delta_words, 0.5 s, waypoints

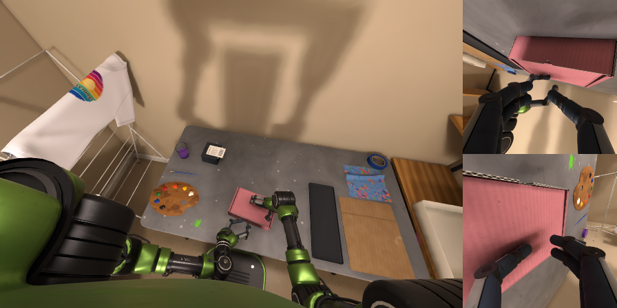R 129 924 303, -63 71 32, -69 -70 19, 28, tips 0 -21 144, 12 24 147, -12 24 146. L 59 883 185, 67 45 59, -73 21 65, 23, tips 0 21 145, 12 -19 147, -12 -20 146. Base. Camera 1785, 0 83 56, 100 0 0

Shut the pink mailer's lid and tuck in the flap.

R left 4 up 34 tipleft 1 open 9t500493502i500500500m500500500 L left 1 away 2 tipaway 0 open 1t500500500i500501499m500500500 B500500500
